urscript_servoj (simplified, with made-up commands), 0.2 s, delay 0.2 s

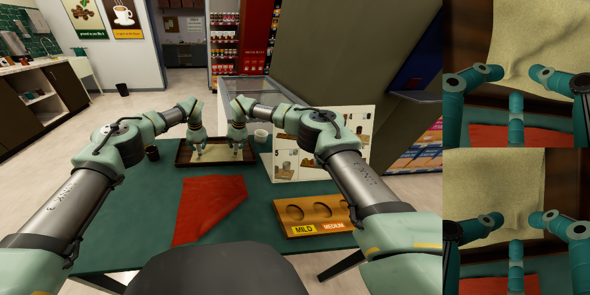R joints 96 14 -104 55 -111 89 -35, 682 -132 62, 18 -1 -98, -65 -75 -11, 32, tips 0 -24 146, 21 12 146, -21 12 147. L joints 93 3 -99 42 -116 93 -40, 688 51 62, 17 0 -98, 61 -78 11, 32, tips 0 24 146, 20 -12 146, -21 -12 147. Torso joints 255. Base. Head -5 38. Camera 114 -8 523, 78 -7 -62, -9 -100 0
right: servoj([1.6694, 0.2513, -1.8212, 0.9529, -1.9446, 1.5587, -0.6028])
right: rq_move(197)
right: set_thumb([0.000, -0.024, 0.146])
right: set_index([0.021, 0.012, 0.146])
right: set_middle([-0.021, 0.012, 0.147])
left: servoj([1.6188, 0.0490, -1.7225, 0.7399, -2.0285, 1.6302, -0.6903])
left: rq_move(198)
left: set_thumb([0.000, 0.024, 0.146])
left: set_index([0.020, -0.012, 0.146])
left: set_middle([-0.021, -0.012, 0.147])
set_torso([0.255])
set_base([0.000, 0.000, 0.0000])
set_head([-0.0890, 0.6623])

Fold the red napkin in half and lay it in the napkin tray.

right: servoj([1.7478, 0.2668, -1.8173, 1.0999, -1.9573, 1.6367, -0.3959])
right: set_thumb([0.000, -0.025, 0.146])
right: set_index([0.020, 0.012, 0.146])
left: servoj([1.6909, 0.1068, -1.7282, 0.8553, -2.0018, 1.6843, -0.7842])
left: rq_move(197)
left: set_thumb([0.000, 0.024, 0.147])
left: set_index([0.021, -0.012, 0.146])
left: set_middle([-0.021, -0.012, 0.146])
set_base([0.000, 0.000, -0.0002])
